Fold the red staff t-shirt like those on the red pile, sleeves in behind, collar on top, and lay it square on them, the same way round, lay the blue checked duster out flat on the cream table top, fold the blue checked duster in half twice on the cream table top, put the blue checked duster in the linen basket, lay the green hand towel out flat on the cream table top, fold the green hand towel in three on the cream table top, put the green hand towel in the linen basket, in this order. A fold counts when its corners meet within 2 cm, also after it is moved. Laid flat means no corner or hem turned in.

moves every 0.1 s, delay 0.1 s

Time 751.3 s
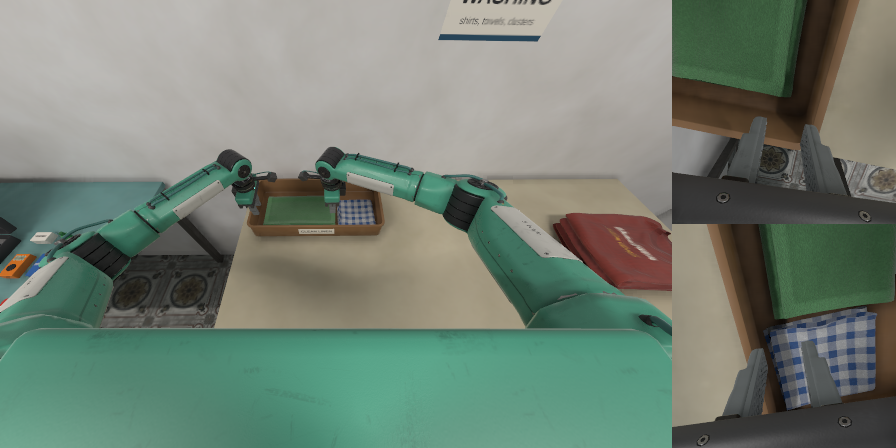C555 R499662384500600507498493600030e578594331 L432662383500600507502507400030e379603301 E500555

hold
R507495492501500501540 L501495492501500500540
R514491485502500501540 L502490485502500500540
R522486477503500501540 L503485479503501499540
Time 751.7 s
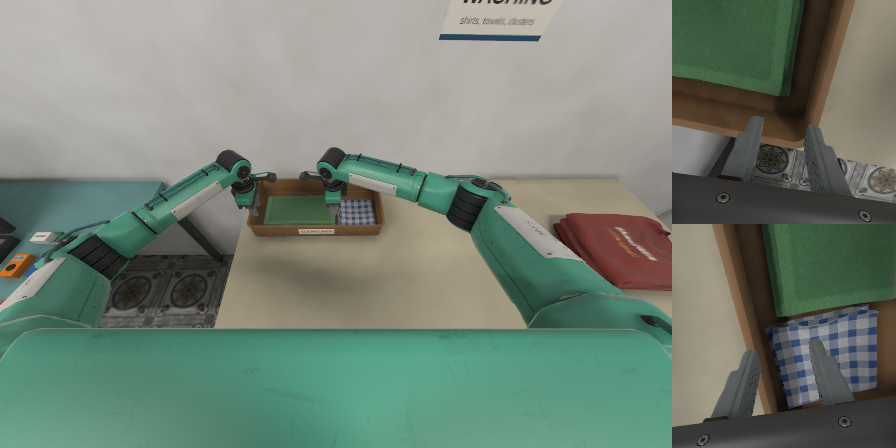C555 R501661382500600508498492600053e580594330 L432661381500600508502508400046e379603300 E500555

R526482472504500502536e540495492 L503482474504501498540
R528481470504500502500e543493490 L502481472504501498524
R528482470504500502500 L503481472504501499500
R528485471503499501500 L503484473503501499500
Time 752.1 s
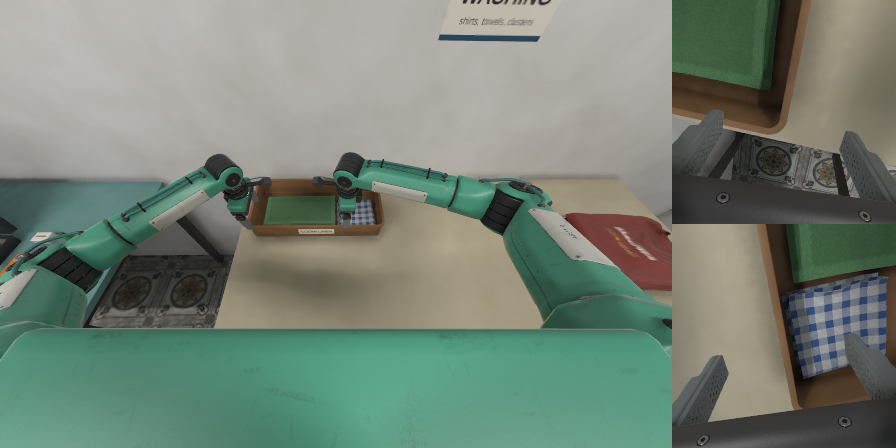C555 R511653371497599514498486599100e597592327 L432653371502599514501514401100e371601293 E500555

R530488472503499501500 L502488473503501498500
R532491471502500501500 L500491473503501499500
R533494471501500501500 L500494473502501499500
R534496472501500501500 L500495473
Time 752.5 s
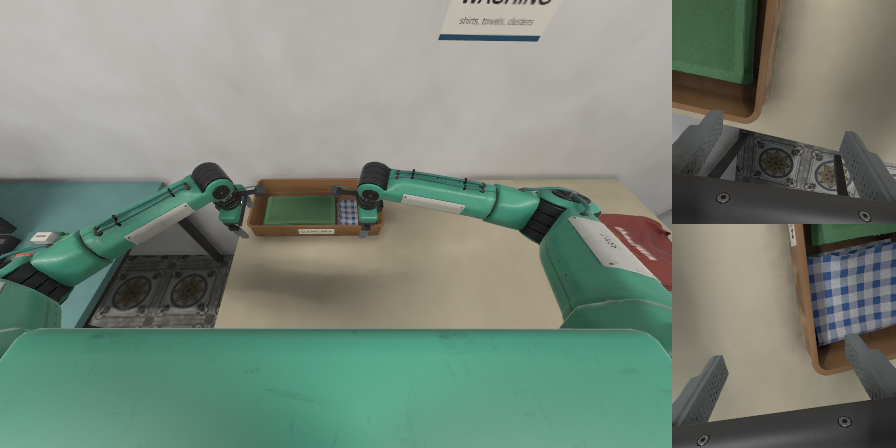C555 R524649359495598518498482598100e614590320 L433649359504598519500519402100e364598285 E500555

R535497472502500501500 L500497473501501499500
R534497472 L500497474502501499500
R534497472502500501500 L500497473
R534497471 L500496473502500499500
